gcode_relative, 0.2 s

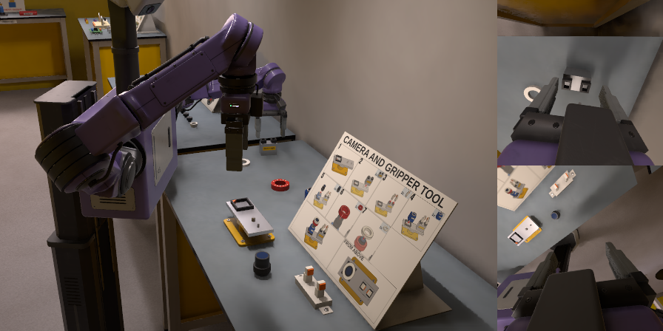R 359 -333 349, 0 0 -100, 0 -100 0, 94. L 384 534 76, 0 0 -100, 97 26 0, 80. Base. Camera 457 -1241 723, -8 91 -40, 100 9 1

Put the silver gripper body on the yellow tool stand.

T2 G91 G1 X-3.5 Y-4.6 Z-9.2
